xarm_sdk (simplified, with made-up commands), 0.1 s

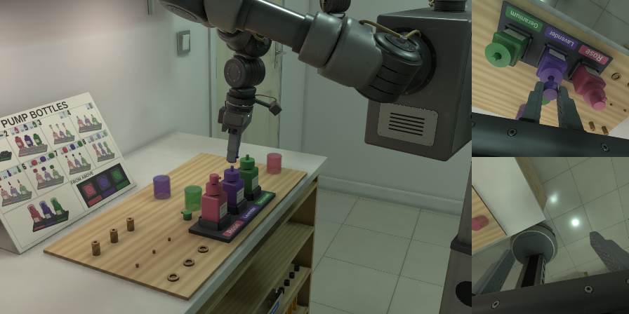R 488 -311 298, 0 0 -100, 0 -100 0, 110. L 436 250 170, 12 6 -99, -42 91 0, 21. Base. Camera -285 1118 595, 59 -72 -36, -77 -63 0
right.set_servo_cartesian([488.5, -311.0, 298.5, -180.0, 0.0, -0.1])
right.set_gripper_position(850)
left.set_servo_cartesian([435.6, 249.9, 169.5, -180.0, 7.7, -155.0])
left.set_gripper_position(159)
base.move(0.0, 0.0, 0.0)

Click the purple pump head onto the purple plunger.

right.set_servo_cartesian([488.5, -311.4, 298.3, -180.0, 0.0, -0.1])
left.set_servo_cartesian([435.8, 249.8, 165.4, -180.0, 7.7, -155.0])
left.set_gripper_position(76)
